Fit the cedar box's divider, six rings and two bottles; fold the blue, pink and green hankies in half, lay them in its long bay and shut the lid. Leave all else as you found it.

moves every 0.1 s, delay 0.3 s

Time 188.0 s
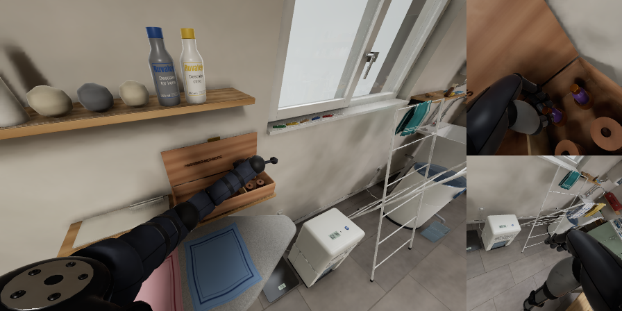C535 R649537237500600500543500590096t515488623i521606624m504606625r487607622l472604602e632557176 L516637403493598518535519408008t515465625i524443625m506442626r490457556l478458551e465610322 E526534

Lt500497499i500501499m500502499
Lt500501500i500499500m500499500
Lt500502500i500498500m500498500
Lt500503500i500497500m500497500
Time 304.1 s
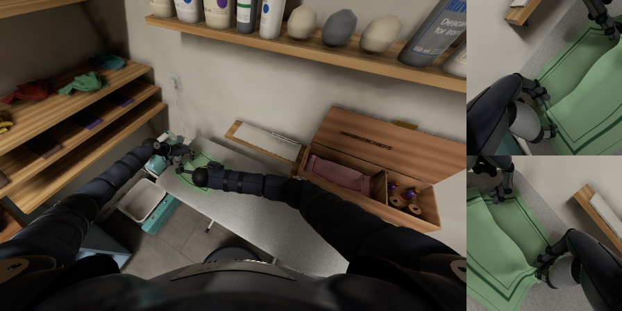C555 R479673340500600500523500597000t515536625i525549625m506550626r490543556l478542551e551611294 L442677365500600500424500435036t515479625i524429626m506429626r490460566l478461559e401607278 E500554

Lt500499500r500500501
Lr500500501
hold
hold
hold
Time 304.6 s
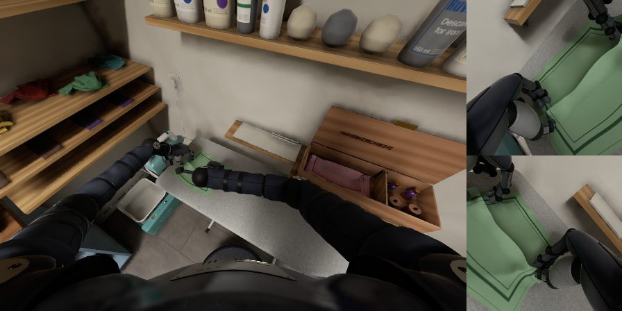C555 R479673340500600500523500597000t515536625i525549625m506550626r490543556l478542551e551611294 L442677365500600500424500435027t515474624i524432626m506432626r490460567l478461559e401607278 E500554

hold
hold
L500501500
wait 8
L500502500
L500504500
L500504499
L501504500
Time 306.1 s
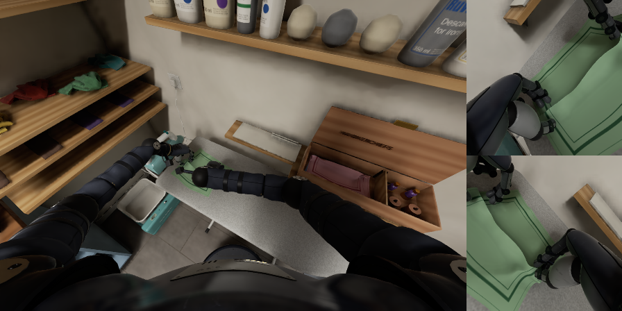C555 R479673340500600500523500597000t515536625i525549625m506550626r490543556l478542551e551611294 L442677365500600500424500435027t515474624i524432626m506432626r490460567l478461559e401607278 E500554

L501504500
L500504500
L500504499
L500503500
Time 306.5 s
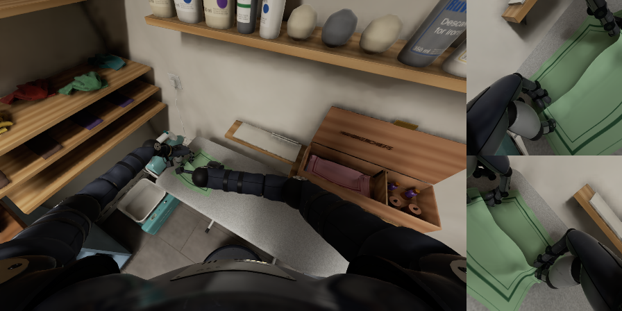C555 R479673340500600500523500597000t515536625i525549625m506550626r490543556l478542551e551611294 L442679365500600500424500435027t515474624i524432626m506432626r490460567l478461559e402608279 E500554

hold
L500502499
hold
Li500499500m500499500
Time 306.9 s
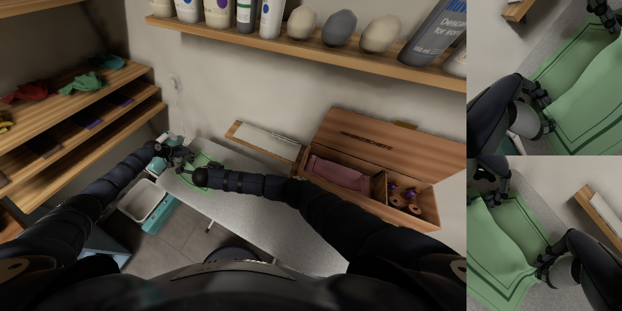C555 R479673340500600500523500597000t515536625i525549625m506550626r490543556l478542551e551611294 L442680365500600500424500435027t515475625i524433626m506433625r490460567l478461559e402608279 E500554

L500502499500500500500t500495500i500505500m500504500
L499502499501500499500t500494500m500505500
L498501498502500498500i500506500m500505500
Lt500494500i500506500m500505500
L499502499501500499500t500494500i500506500m500505500
L499502499t500494500i500506500m500505500
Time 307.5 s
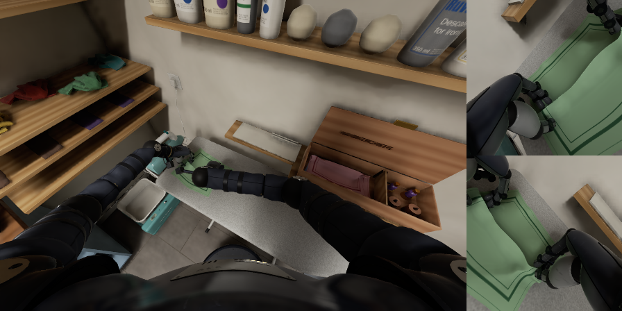C555 R479673340500600500523500597000t515536625i525549625m506550626r490543556l478542551e551611294 L442680365501600501424501435022t515473625i524436626m506436626r490460567l478461559e402608278 E500554

Lt500493499i500507499m500506499
L500502499t500492499i500507500m500506500
Lt500492499i500506499m500505500
Li499507498m500505500
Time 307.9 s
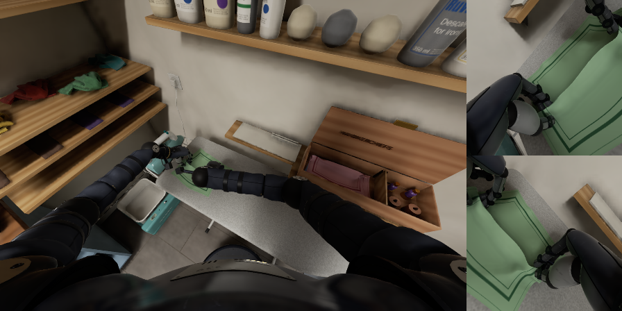C555 R479673340500600500523500597000t515536625i525549625m506550626r490543556l478542551e551611294 L441680364502600502424503435011t515468625i524443626m506442626r490460567l478461559e401609277 E500554

Lt500494499i499506498m500506499
Lt500497499i500501500m500507499
Lt501491498i499502499m500504498r500500499
Lt501486496i499505498m499506496r500500497l501500498
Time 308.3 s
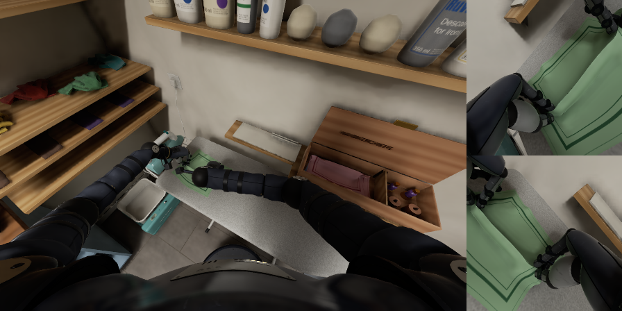C555 R479673340500600500523500597000t515536625i525549625m506550626r490543556l478542551e551611294 L441680364502600502425503435000t515464625i524452625m506446626r490460567l478461559e401609277 E500554

hold
Lr500500497l501500497
Lr500500497
Lr500500497l500500498
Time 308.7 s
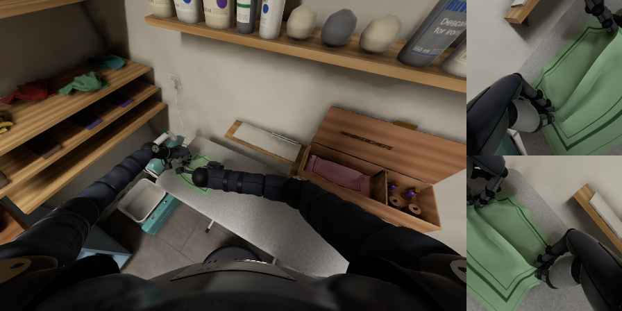C555 R479673340500600500523500597000t515536625i525549625m506550626r490543556l478542551e551611294 L441680364502600503425504435000t516464626i525452625m506448626r490460565l479461558e401609277 E500554

Lr500500497l500500498
Lr500500497l500499498
Lr500499498l500499498
Lt500486496i497505498r500499498l500499498
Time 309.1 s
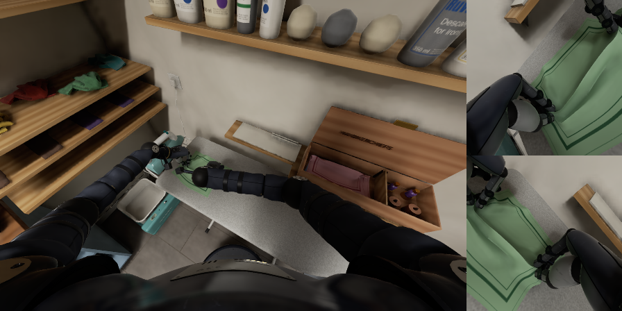C555 R479673340500600500523500597000t515536625i525549625m506550626r490543556l478542551e551611294 L441680364502600503424504435000t516464626i525452625m506448625r490460561l479461555e401609277 E500554

R500499500 L500500499t500485495i497506498m500506497r500499498l500499498
L500498499r500499498e496497501
R500498500 L500495499l500499499
R501498500501500499500 L500491499r500499499
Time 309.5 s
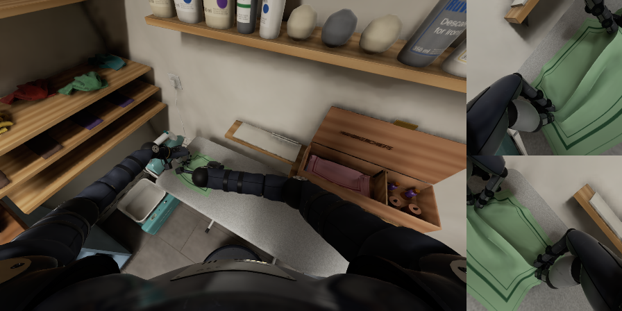C555 R479673340500600500523500597000t515536625i525549625m506550626r490543556l478542551e551611294 L441680364502600502424503435000t516464626i525452625m506448625r490459558l478459553e401609277 E500554

R501497500 L501489499
R500497500 L501487500r499499499l500500499
R500497500 L500488500500499500500r499499499
R500497500501499500500 L501490500
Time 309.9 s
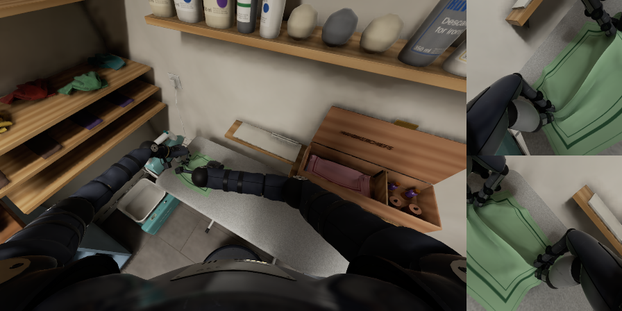C555 R479671340500600501522499597000t515536625i525549625m506550626r490543556l478542551e551611294 L441676363502600502424503435000t515463625i525453625m507451624r490458557l478458552e398607276 E500554

L501492500
R500499500 L500494500
L500497500
hold
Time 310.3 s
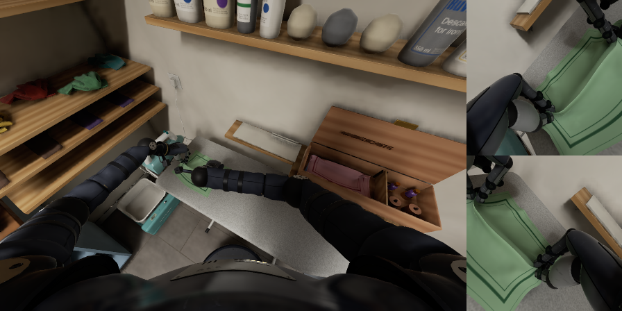C555 R479670340501600502522498598000t515536625i525549625m506550626r490543556l478542551e551611294 L442672364502600502425503434000t515463625i525453625m507451624r490457556l478458551e397605276 E500554

hold
R501497500 L501497500
R502495501 L501494500
R503492501 L501491500
R503490501501499500500 L502490500500499499500
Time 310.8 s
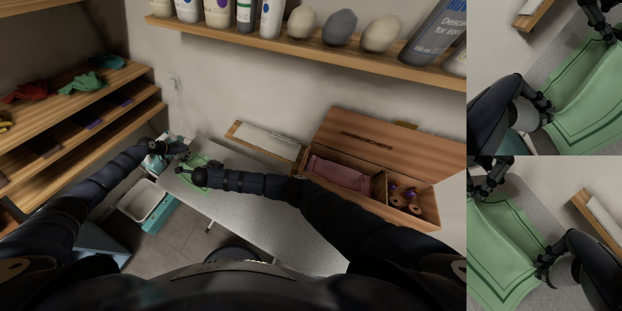C555 R479670340501600502522498598000t515536625i525549625m506550626r490543556l478542551e552611294 L442671364502600502425503434000t515463625i525453625m507451624r490457556l478458551e396605276 E500554

R504487502 L503487500
R505485502501499500500 L503484500500499500500
R505482503501499500500e508492508 L503481500501499500500
R507480503502499499500 L504480499501499499500
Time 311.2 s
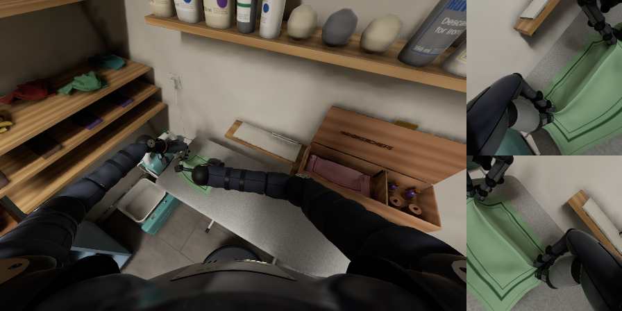C555 R480666340500600503521497598000t515536625i525549625m506550626r490543556l478542551e554610295 L442667364503600502425504433000t515463625i525453625m507451624r490457556l478458551e395604276 E500554

R509478502502498499500 L506478498501498499500
R511477501502497500500 L508476497501497498500
R514476500503496500500 L511475495502496498500
R517475500504496499500 L514475493503495498500
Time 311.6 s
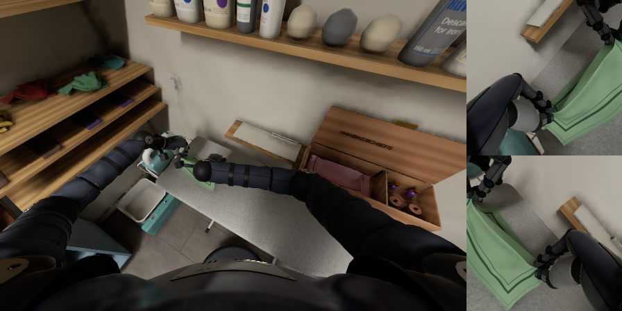C555 R482659342501600505519495598000t515536625i525549625m506550626r490543556l478542551e557608298 L444660364504600503426505433000t515463625i525453625m507451624r490457556l478458551e393602275 E500554

R518475500504495499500e523489507 L514475491503495497500
R519476499504495499500 L515475491503495497500
R519476499504495500500 L515476491503495497500
R519477499504494500500 L516477491503494497500
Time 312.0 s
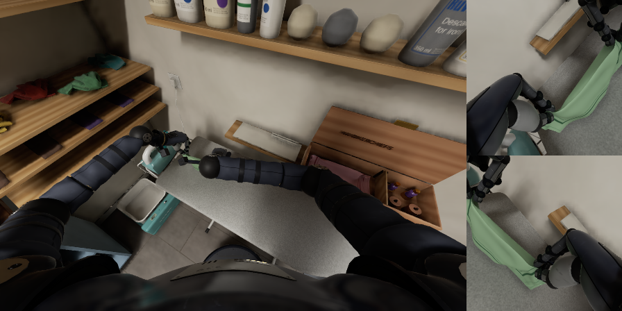C555 R489647342501599510513490599000t515536625i525549625m506550626r490543556l478542551e567603301 L449648361506600508431510428000t515463625i525453625m507451624r490457556l478458551e389599272 E500554

R521479499504494500500 L518479490503494497500
R523481499504494500500 L520480490503494498500
R524482499504493500500e533487497 L522482489504494498500
R525484499504493501500e535485495 L524484489504493498500
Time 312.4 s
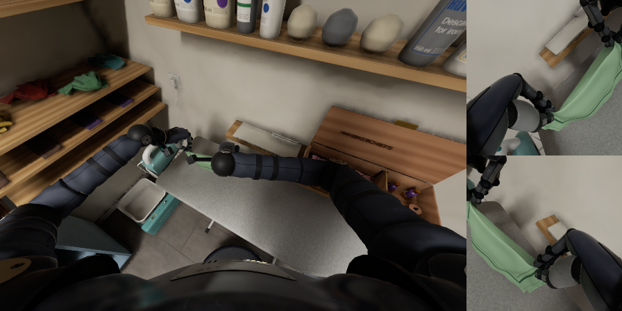C555 R497638342500599516506484599000t515536625i525549625m506550626r490543556l478542551e576600302 L455638358510599512437516424000t515463625i525453625m507451624r490457556l478458551e387599270 E500554

R526485500504493501500 L524485488504493498500
R526485500504493501500 L525485488504493498500
R526484500505493501500 L525485488504493498500
R526485499505493501500 L525485489504493499500
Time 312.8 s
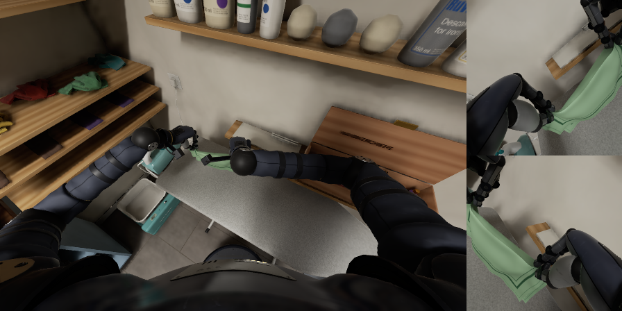C555 R508630342497597523495477597000t514536625i524549625m506550626r490543556l478542551e594594299 L465630353512597520447523418000t515463625i525453625m507451624r490457556l478458551e391604269 E500554

R526485500504493501500 L524485488504493499500
R526485500504493501500e534481482 L524485488504493498500
R526485500504493501500e534479480 L525485488504493498500
R526485499504493501500 L525485489504493499500
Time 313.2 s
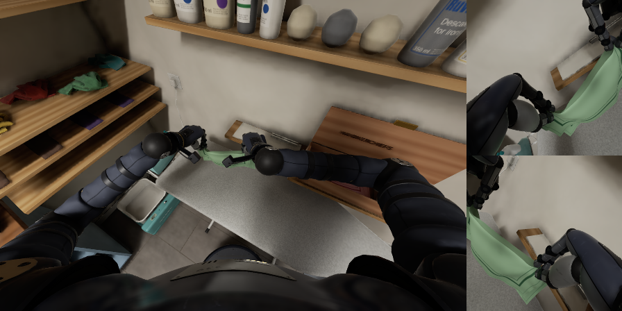C555 R519623342493595529485470594000t514536625i524549625m506550626r490543556l478542551e609588292 L476623348512596527457529415000t515463625i525453625m507451624r490457556l478458551e399611270 E500554

R526485499504493501500 L525485489504493499500
R526485500504493501500 L524485489504493499500
R524485500504493501500 L523486489504494499500e528509509
R523486499504494501500 L522487489504494498500e528507509
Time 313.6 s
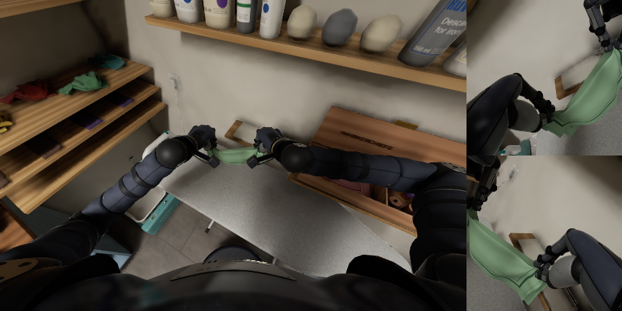C555 R530616342489593534475464590000t514536625i524549625m506549626r490543556l478542551e623579282 L487616343511593534467536413000t515463625i525453625m507451624r490457556l478458551e411618273 E500554

R521488500504494501500 L519488490503494498500
R518489500503495501500 L517489492503495499500
R516491500503496501500 L515490493503496500500
R514492500502496501500 L514492494502496500500
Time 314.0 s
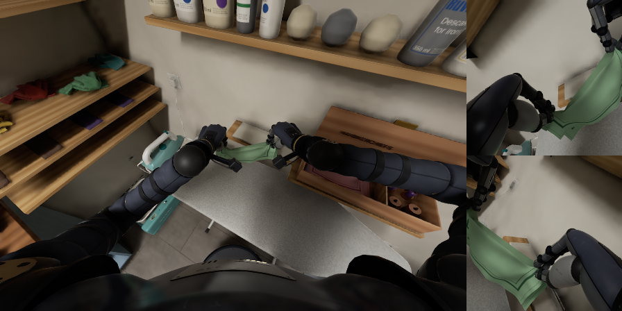C555 R540610342485591538468459586000t514536625i524548625m506549626r490543556l478542551e630573273 L495611339510591540476541412000t515463625i525453625m507451624r490457556l478458551e420621276 E500554

R512493500502496501500 L511494495501496499500
R509494500 L509495496501497499500
R507496500501498500500 L507496496502498499500
R505497500 L505497497
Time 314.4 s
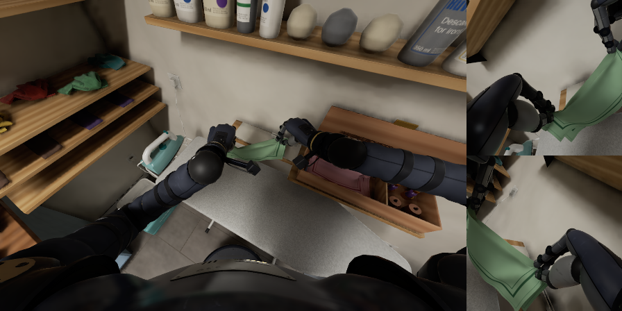C555 R547606342481589541463455581000t514536625i524548625m506550626r490543556l478542551e636567264 L502606336508589544482545412000t515463625i525453625m507451624r490457556l478458551e431622278 E500554

hold
L500499500
R500500501
hold
